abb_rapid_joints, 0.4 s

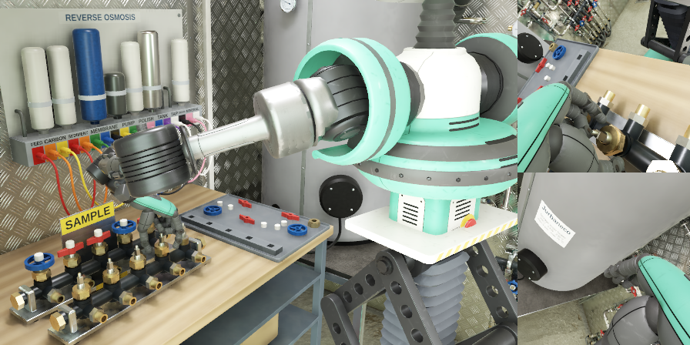R joints 66 118 -16 137 106 -94 58, 265 -355 486, -1 0 -100, 88 -48 -1, 96, tips 15 -12 123, 21 106 124, 4 106 125, -13 107 122, -28 104 102. L joints 54 67 -69 79 116 -79 -102, 411 354 87, 0 1 -100, 24 97 1, 29, tips 15 -17 124, 15 -77 125, 6 -44 74, -10 -40 66, -21 -39 59. Torso joints 336. Base. Camera -505 753 597, 77 -56 -32, -58 -81 1
T_ROB_R: MoveAbsJ [66.3,117.8,-15.6,137.1,105.7,-94.0,58.1], vmax, fine, tool0;
T_ROB_R: g_MoveTo 96.0;
T_ROB_R: Set_thumb [15.0,-12.0,123.1];
T_ROB_R: Set_index [21.1,105.7,124.2];
T_ROB_R: Set_middle [4.0,106.3,125.3];
T_ROB_R: Set_ring [-12.5,106.7,121.6];
T_ROB_R: Set_little [-28.2,104.4,102.2];
T_ROB_L: MoveAbsJ [54.4,67.2,-68.7,78.8,116.1,-78.9,-102.2], vmax, fine, tool0;
T_ROB_L: g_MoveTo 28.9;
T_ROB_L: Set_thumb [15.3,-16.7,124.2];
T_ROB_L: Set_index [15.0,-77.2,125.3];
T_ROB_L: Set_middle [6.0,-43.9,74.4];
T_ROB_L: Set_ring [-9.6,-40.1,66.0];
T_ROB_L: Set_little [-21.4,-39.3,59.3];
Set_torso [336.1];
Set_base [0.0,0.0,0.0];

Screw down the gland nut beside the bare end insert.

T_ROB_R: MoveAbsJ [66.2,117.7,-15.5,137.0,105.6,-94.0,58.1], vmax, fine, tool0;
T_ROB_L: MoveAbsJ [44.5,84.0,-68.3,100.6,113.0,-38.6,-55.8], vmax, fine, tool0;
T_ROB_L: g_MoveTo 28.8;
T_ROB_L: Set_thumb [15.2,-16.8,124.2];
T_ROB_L: Set_index [14.9,-76.3,125.2];
T_ROB_L: Set_middle [5.9,-43.9,74.7];
T_ROB_L: Set_ring [-9.7,-40.2,65.8];
T_ROB_L: Set_little [-21.3,-39.3,59.3];
Set_base [0.1,0.0,0.0];
